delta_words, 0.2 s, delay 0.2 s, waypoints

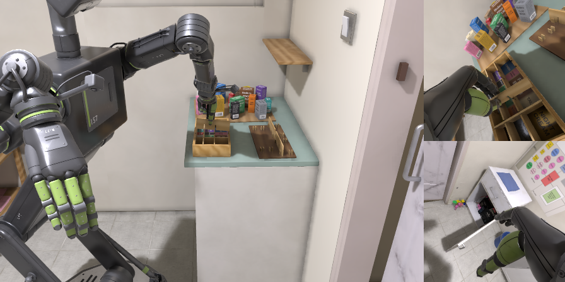R -219 365 490, -1 100 0, 59 0 -81, 96, tips 15 -12 123, 21 106 124, 4 106 125, -13 107 122, -28 104 102. L -3 600 1367, -3 100 1, -5 1 -100, 0, tips 14 -39 124, 20 -54 125, 4 -54 124, -10 -40 66, -21 -39 60. Base. Camera 708, 0 45 89, 100 0 0

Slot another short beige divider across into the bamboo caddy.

R right 1 away 1 ccw 1t500500500 L left 8 down 5 away 2 ccw 2 open 1t500493498i500504499m500503499r500499499l500500500 B500500500
